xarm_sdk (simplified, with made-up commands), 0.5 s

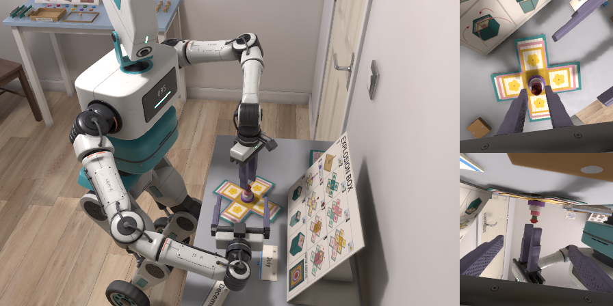R 478 -144 100, -31 95 0, -95 -31 0, 128. L 459 -50 90, 0 0 -100, -22 -97 0, 35. Base. Camera 792 -973 1046, -30 70 -65, 92 39 -1
right.set_servo_cartesian([477.8, -144.3, 100.5, 81.6, 90.0, -170.1])
right.set_gripper_position(850)
left.set_servo_cartesian([459.2, -49.6, 90.1, 179.8, -0.1, -12.9])
left.set_gripper_position(230)
base.move(0.0, 0.0, 0.0)

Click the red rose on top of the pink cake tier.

left.set_servo_cartesian([458.7, -50.2, 90.1, 179.9, -0.1, -12.8])
left.set_gripper_position(0)
base.move(-0.1, 0.0, 0.0)
